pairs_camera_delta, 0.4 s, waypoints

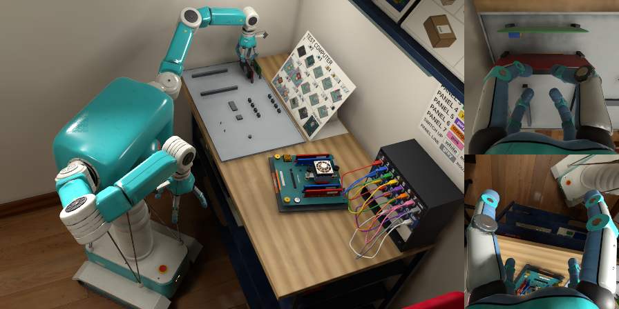R -155 139 1337, -6 68 73, 18 -71 68, 126, tips 0 -73 123, 72 0 123, 0 72 123, -72 0 123. L 66 -461 2090, -5 67 74, 91 34 -24, 37, tips 0 25 123, 25 0 123, 0 -25 123, -25 0 123. Base. Camera 1326, 5 -68 -73

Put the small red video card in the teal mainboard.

R: position x=+0 y=+0 z=+0 ring ring_x=+0 ring_y=+0 ring_z=+0 | L: position x=+1 y=+25 z=+27 rotation rx=-0.3 ry=+0.4 rz=-0.3 grip=-1 index index_x=+0 index_y=+0 index_z=+0 middle middle_x=+0 middle_y=+0 middle_z=+0 ring ring_x=+0 ring_y=+0 ring_z=+0 | base forward=+0 left=+0 turn_left=+0.0
